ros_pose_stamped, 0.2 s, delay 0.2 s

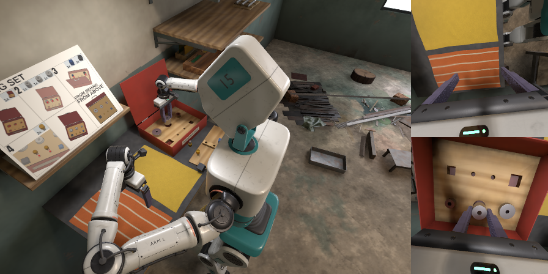R 632 -296 84, -1 0 -100, 13 99 0, 43. L 391 249 212, 0 0 -100, -100 0 0, 128. Base. Camera -41 510 1039, 30 -60 -74, -88 -47 3
right_pose: {position: {x: 0.6316, y: -0.2962, z: 0.0836}, orientation: {x: -0.064, y: -0.998, z: -0.002, w: 0.004}}
right_gripper: {position: 0.0434}
left_pose: {position: {x: 0.3908, y: 0.2493, z: 0.2116}, orientation: {x: -0.707, y: 0.707, z: 0.002, w: 0.001}}
left_gripper: {position: 0.1280}
base: {forward: 0.0000, left: 0.0000, turn_left: 0.000}

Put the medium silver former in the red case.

right_pose: {position: {x: 0.6319, y: -0.2964, z: 0.0752}, orientation: {x: -0.064, y: -0.998, z: -0.001, w: 0.001}}
right_gripper: {position: 0.0333}
left_pose: {position: {x: 0.3903, y: 0.2495, z: 0.2117}, orientation: {x: -0.707, y: 0.707, z: 0.001, w: 0.001}}
